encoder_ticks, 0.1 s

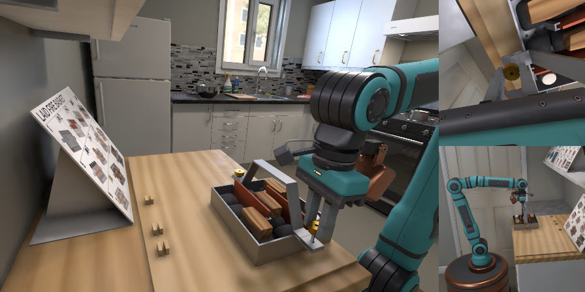R joints -17 -18 116 0 82 -168, 455 120 100, 0 0 -100, 8 -100 0, 25. Camera 716 420 355, -22 -92 -32, -98 20 7
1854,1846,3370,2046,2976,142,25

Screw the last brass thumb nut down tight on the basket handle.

1856,1847,3376,2046,2969,140,12
